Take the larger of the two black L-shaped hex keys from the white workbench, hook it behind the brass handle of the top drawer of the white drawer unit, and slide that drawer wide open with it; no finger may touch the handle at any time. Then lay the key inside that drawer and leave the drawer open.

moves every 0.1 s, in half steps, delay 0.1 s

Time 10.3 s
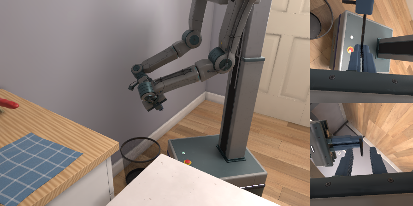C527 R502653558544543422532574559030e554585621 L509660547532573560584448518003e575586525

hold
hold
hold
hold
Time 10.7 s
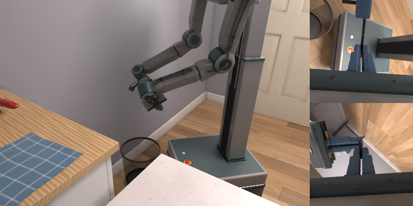C527 R502653557544544422532574560003e554585620 L509660547533574559584448518003e575586525

hold
hold
hold
R502498499 L502500499
hold
R501498497499502498500
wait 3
L501498502500500500519
hold
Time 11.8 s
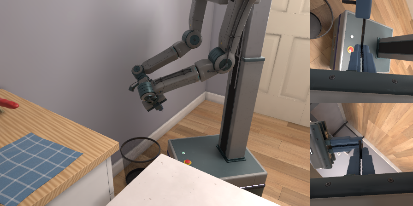C527 R502654557544544422532573560003e554585620 L509660547533574559584448518003e575586525

hold
hold
hold
hold
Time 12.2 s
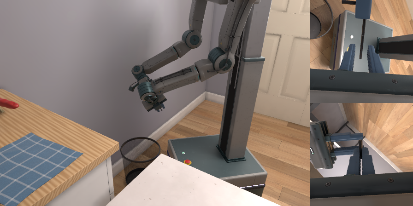C527 R502653557544543421533574559003e554585620 L509660547533574559584448518022e575586525

R503498501496494509500 L502498499501498502500
R503496501487486526500 L503498501504498503500
R503496501471472548500 L503500501506496503500
R502496499457460571500 L501500502511494503500
R500496500447450591500 L503500501513492502500
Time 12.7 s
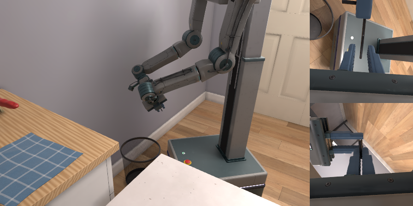C527 R502653557544544422521580556003e555585620 L509660547531573561584449518022e575586524

R500496500441444601500 L502500504515490503500
R502496499439440606500 L502500504515490503500
R503496501438440607500 L504500503516490505500
R503496501436438608500 L503500501516490505500
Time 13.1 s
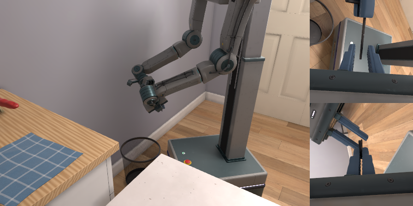C527 R502653557544544422464589529003e555585620 L509660547528569567584449518022e576586522

R503496501436438608500 L503500501516490505500
R503496501436438608500 L502500504515490503500
R503496501436440608500 L502500504515490503500
R503496501436440608500 L501500502514492504500
